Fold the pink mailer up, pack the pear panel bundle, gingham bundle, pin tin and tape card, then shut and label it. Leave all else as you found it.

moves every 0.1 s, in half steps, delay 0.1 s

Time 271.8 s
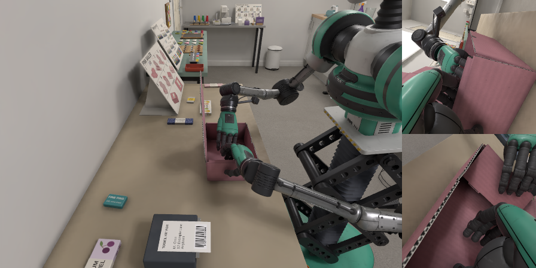C533 R526631435490599499500499400041t515518625i521574626m504575625r487575622l473577609e596603502 L523622397448573545474537411029t515473623i521426625m504430624r488424622l473422609e615599324

Ri500503500 L498500499t503474490i500514496m500509499r500510500l500510500
L497498501t503474490i500511497m500507499r500510500l500510500
Ri500503500 L498498499t503474489i499511497m500506499r500507500l500507500
L498500499t503474489i499512497m501507498r500505500l500505500
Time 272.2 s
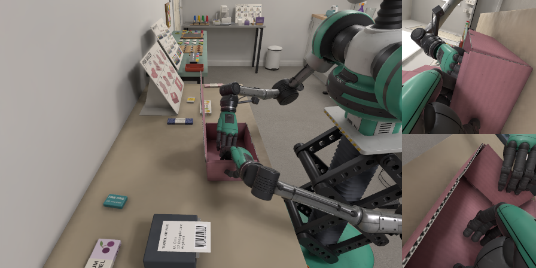C533 R526631435490599499500499400040t515519625i521574625m504575625r487575622l473577609e596603502 L522623396448573545474536411013t515465622i521436623m504438623r488433622l473431609e615599324

L496500498t503474489i499514496m501509497r500504500l500504500
L495500497m501510497r500503500l500503500
Rt501498500 L495500496t504474488i499515495m500511496r500503500l500503500
L496502494i499516495m500512496r500506498
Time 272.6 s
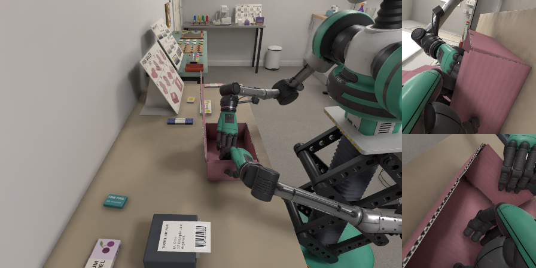C533 R526631435490599499500499400040t515519625i521575625m504575625r487575622l473577609e596603502 L522623395449573545474537411011t515463622i521436624m504438624r487438622l473437609e615599324

Ri500501500 L494504493i499517494m500513495l500502500
L494506495
L494508495
Ri501499500 L494512495
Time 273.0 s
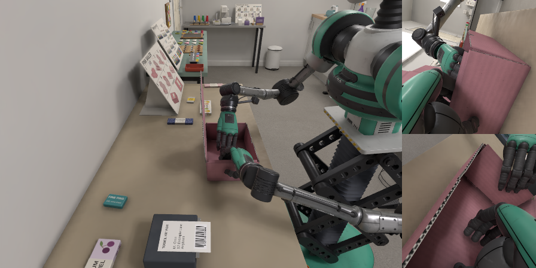C533 R526631436490599499500499400040t515520624i521576625m504575625r487575622l473577609e596603502 L522623395449573545473537411010t515462622i520436624m504439625r487440622l472439609e615599324

hold
Lt504475489m501513494r501506498l500502500
Rt502497501
Ri500498500
Rt502498502i500498501
L494512495
L495516497m501514493l501503499
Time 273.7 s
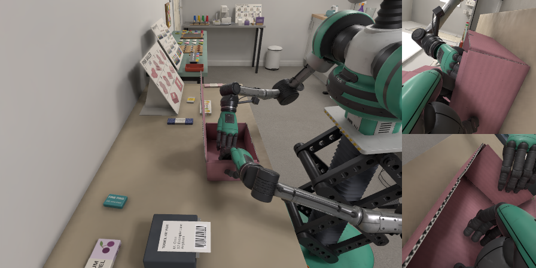C533 R526631435489599499500499400040t515519624i521575626m504575625r487575622l473577609e596603502 L522623395448573545473537411010t514462622i520436624m504439625r487439622l472439609e615599324

Rt503498501 L494518499
L493518501
L493520501
hold
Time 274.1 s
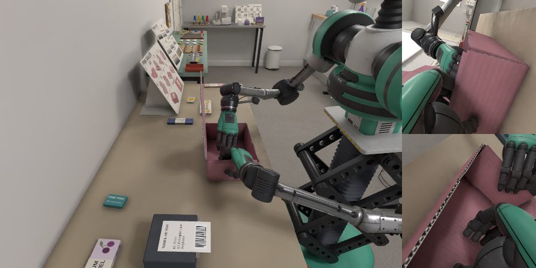C533 R526631435489599499500499400040t515519625i521574626m504575625r487575622l473577609e596603502 L522623395448573545473536411009t514462622i520437624m503439624r487440622l471440609e615599324

Ri501499499
Lt505476489i500515495l502502500
Rt503499500
Ri500501500 L493516501499498493500t502487496i500507498m501507497r501503499l501501500
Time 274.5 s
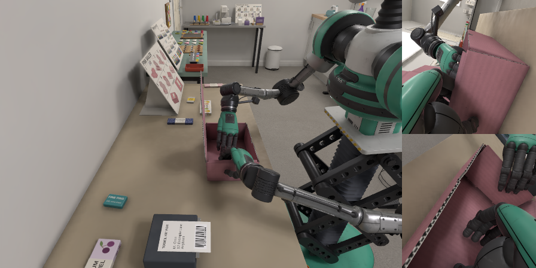C533 R527631435489599499500499400039t514519625i522573625m504575625r487575622l473577609e596603502 L522623395448573545474536411009t514462622i520438624m503439624r487440622l472439609e615599324

Rt504498500 L492508503496496485500t499500500i499500500m500500501r500500501l500501500
L491502505494496480500t500501500i500499500m500499500r500499500l500499500
Ri499502501 L490498506494496480500t500501500i500498500m500498500r500498500l500498500
L490496506494496480500t500501499i500498499m500498499r500497499
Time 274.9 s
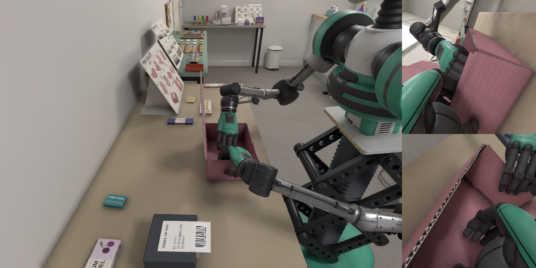C533 R526631435490599499500499400040t514519624i522573625m504575625r487575622l473577609e596603502 L522623395454579541479536409014t514465623i520435624m504437625r487439622l472439610e613598323

Rt504499501 L491500505492496479500t500501500i500498500m500498500r500497500l500497500
Ri499503501 L491504505491496481500t500506500i500495500m500495500r500492500l500492500
Rt505500501 L491506505491496481500t501508501i500493501m500494501l501492500
Ri499503500 L491506505492496479500t501509501i501493501m500495500l501493500
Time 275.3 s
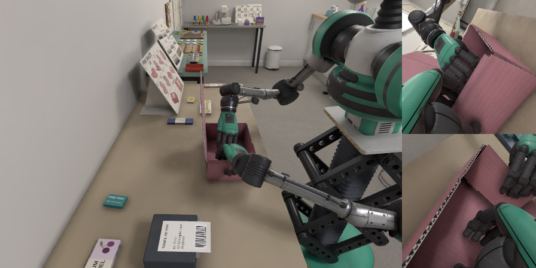C533 R526631435490599498500498400040t514519624i521573625m504575625r487575622l473577609e596603502 L522623396465587536486533407025t514471623i520430624m504433625r487433622l472433610e607596322

Ri499504500 L491506505494498480500t501505501i501495501m501497500
L492504503495498487500t500501500
L495504502496498494500t500499500i500501500
Li500502500
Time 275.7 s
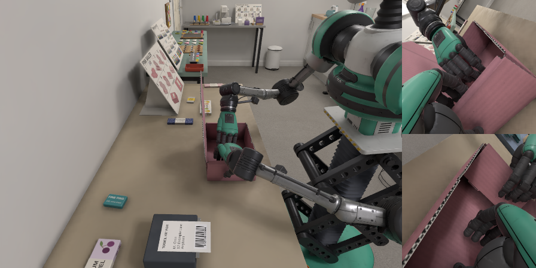C533 R526631436490599499500499400040t515520624i520575625m504575625r487575622l473577609e596603502 L521623397475592531492530405036t515477624i521424626m504428625r487430622l473428610e602595323

Lm500502501
Li500502500
Lm500503500
Ri500502501 Li500502500
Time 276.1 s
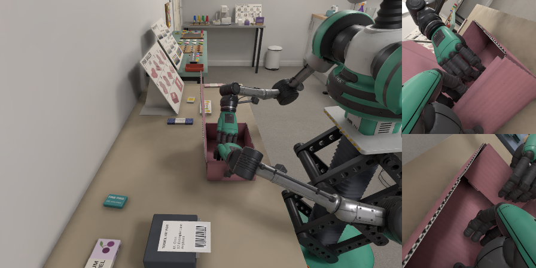C533 R526631436490599499500499400040t515520624i520575625m504575625r487575622l473577609e596603502 L521623397475592531492530405034t515476624i521425626m504428626r487430622l473428610e602595323

Rt504499502 Lm500503499
Ri501502501 Lt500496500m500501500r500506499l500504500
L496504498l500505500
L497504496t500496500r500506500
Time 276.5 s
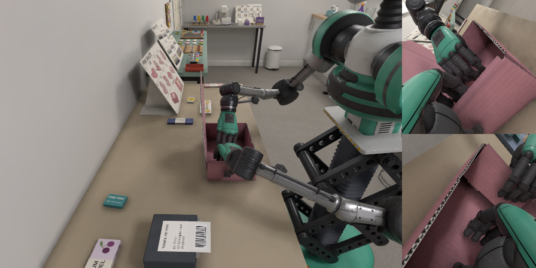C533 R526631436489599499500499400040t515520625i521575626m504575625r487575622l473577609e596603502 L521623397475592531492530405032t515474624i521426626m504429626r487432622l472430610e602595323

L497504496i500503499m500502499r500501500l500501500
Rt503498500i500501500 L497504496t501486496i500510498m500505498r501502499
L495504496t503474490i499516496m500509497
Lt504470487i499518496m500510497r501505498
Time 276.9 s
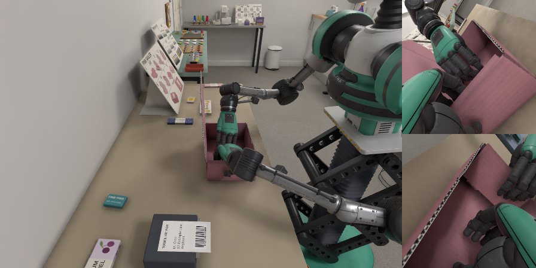C533 R526631436490599499500499400040t516520625i521575626m504575625r487575622l473577609e596603502 L521624396475592531492529405023t515469623i521430625m504431625r487434622l472432610e602595323

Ri500501500 L496500498i499513497
L497496501t503476489i500513496m500508498l500502500
L497496501i500513496m500508498l500503500
L498498499t503476490i500514496m500509498l500504500
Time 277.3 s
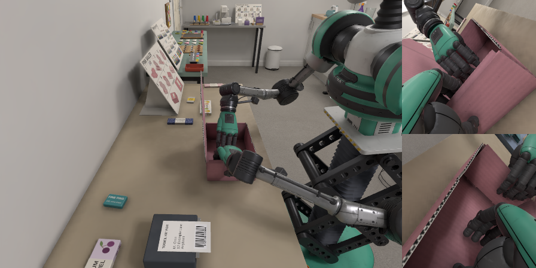C533 R526631435490599499500499400040t516519624i521574625m504575625r487575622l473577609e596603502 L521625395475592530492529405011t515462621i521436624m504436624r488436621l472433610e602595323

L496502498t504475489r500503499
Rt502499501 L496508498t504475489i499515495m500509497l500503500
L497512501t504475489m500510497l501503499
L497516501501500498500i499516495l501504499
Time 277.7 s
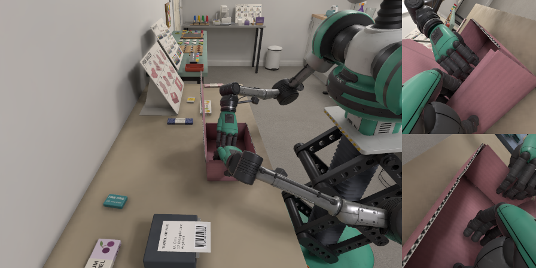C533 R526631435489599499500499400040t515519624i521575625m504575625r487575622l473577609e596603502 L521625395474592531492530405009t515461622i521437624m504437625r488436621l472436610e603595323

Ri501500500 L497520501
L496522500
L497522501
hold
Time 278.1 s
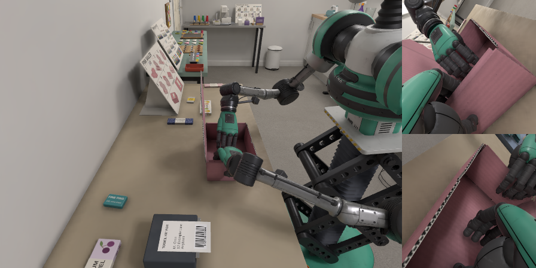C533 R526631435489599499500499400040t515519624i521575625m504575625r487575622l473577609e596603502 L521625395474591531491530405006t515459621i521439624m504438624r488437620l472436609e603595323

hold
hold
L496522500
L496524498t504478490i499513495r500504499
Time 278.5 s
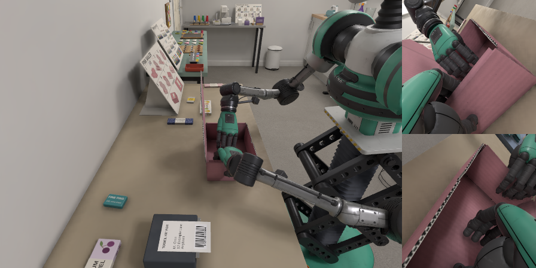C533 R526631435489599499500499400040t515519624i521575625m504575625r487575622l473577609e596603502 L521625395474591531491530405005t514459621i521439624m504439624r488437620l472436609e603595323

Rt503499500 L496524498
L497526496
Lt505477489m501507497r500502500l501503499
hold
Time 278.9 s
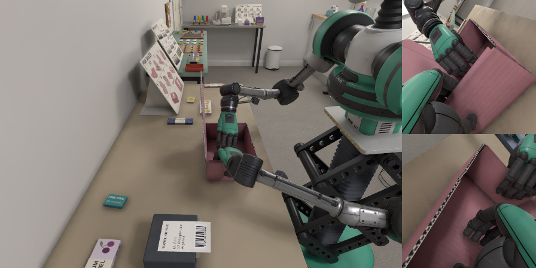C533 R526631435489599498500498400040t515519624i521575625m504575625r487575622l473577609e596603502 L521626394474591532491530405004t514457621i520439624m504439624r487437621l472435610e603595323

Ri500499500
hold
L496522500499498497500t504481491i500512496l501503500
L497522501502500505500t504486494i500509497m500506498l501502500
Rt504500501 L497520501505502513500t503489496i500507498m500505499r500502500
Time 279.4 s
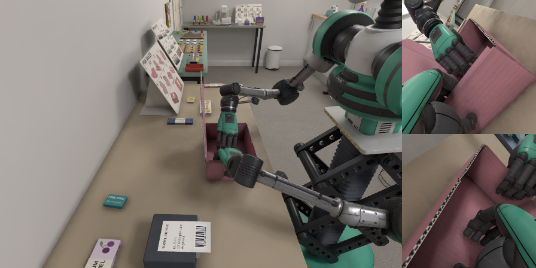C533 R526631435489599498500498400041t515519624i521575625m504575625r487575622l473577609e596603502 L521626394473591532491530405003t514457621i520439624m504438624r487437621l472434610e603595323

L499516502508502517500t503492497i500506498m500504499l501503499
L499514502509502519500t502494498i500506498
Rt504501501 L499514502509504522500t501495499i500505499m500504499l501502499
L501516503510506525500t501495499m500503499
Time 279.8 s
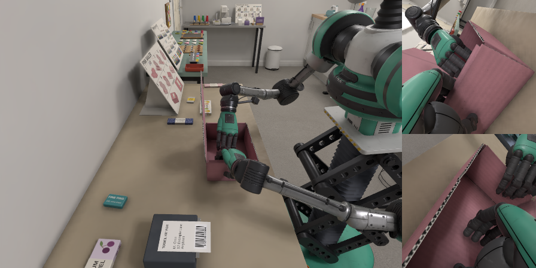C533 R526631435489599499500499400041t515519624i521575625m504575625r487575622l473577609e596603502 L521626394462585537485534407006t515458621i520437624m504438625r487437622l472434609e608597323

L501516503511506527500t500495499i500504499l500501500
L503518504511508527500m500502499r500501500
L503520504t497493498l500499500
Lt498493497r500502499l500501500
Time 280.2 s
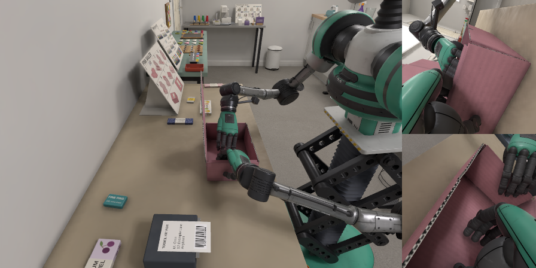C533 R526631435489599499500499400040t515519624i521575625m504575625r487575622l473577609e596603502 L521625395450575544477537410011t518462623i519435624m504438625r487437622l472434609e613599324

L502522505502504505500
Rt504501502i500498501 Lt498492498
L501522503
Ll501501500
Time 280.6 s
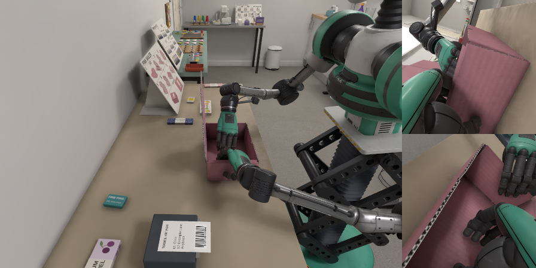C533 R526631435489599499500499400040t515519625i521574626m504575625r487575622l473577609e596603502 L521625395449574544477537410011t518463622i519436624m504438625r487438621l472435609e614599324

Lt499489497i501507499m500503499
Rt504501500 Lt500478491i501513497m501506497r501503499l500502500
Ri499498499 L500522500t501472487i501516495m501508496r501504499
Li501516495l500502499
L499522497t501472487l501503499
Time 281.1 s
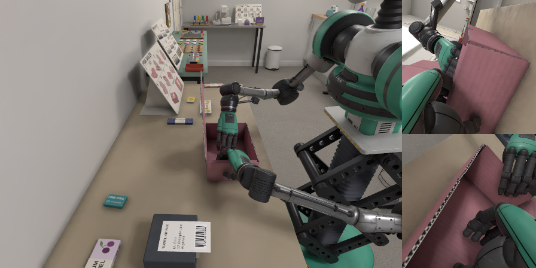C533 R526631435489599499500499400040t515520625i521574626m504575625r487575622l473577609e596603502 L520625395449575543477536410009t518462622i520437624m504439625r488438621l472435609e614599324

Rt504500500 Lr500503499
Rt504499500i501501500 L499522497
L498522495
Rt504499501i501502500
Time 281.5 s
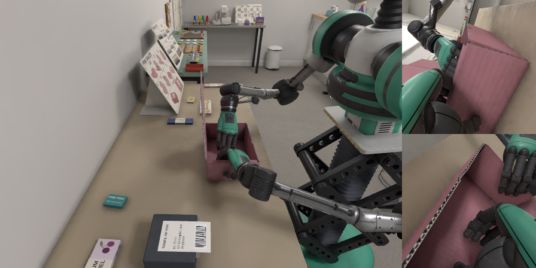C533 R526631436489599499500499400038t515521624i520573625m504575625r487575622l473577609e596603502 L520625395449575542477535409007t518462622i520439623m505440624r488439621l473435609e614599324

Rt504498501
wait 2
Rt504497501 L498524495
L498526495
Rt504496501i501502501 L497528496
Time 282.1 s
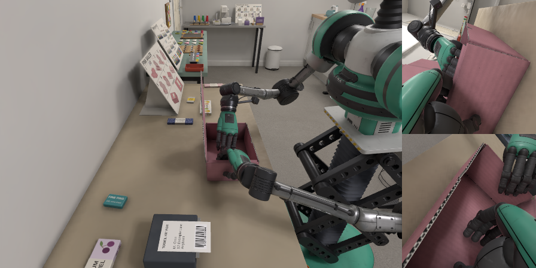C533 R526631436489599499500499400038t515521624i521573625m504575625r487575622l473577609e596603502 L520625395449575542477535409007t518461622i520439623m505440624r488439621l473435609e614599324

hold
Rt504496502
Ri500503501 Ll500502500
hold
Rt504496501i500503500
Lt501475489i500512497
Ri500503500 L497530496t500479491i500510498m500504498
Lt500482493i500508499m500503499r500502499
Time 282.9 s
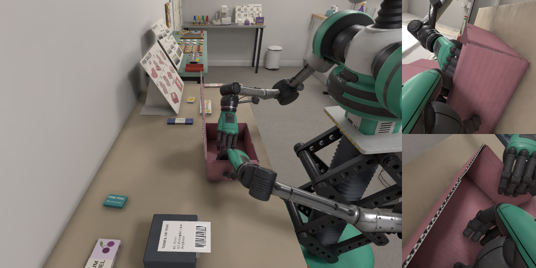C533 R526631436489599499500499400039t515520625i521575626m504575625r487575622l473577609e596603502 L520625395449575542478535409007t518461622i520439623m505440624r488439621l472435609e613599324

Rt504495501 L496530498t499484494i501508499
Lt499485495i501507499m500503499r500502500
L496530500t499486495r500502500
Rt505495501 Lt499487495m500502498
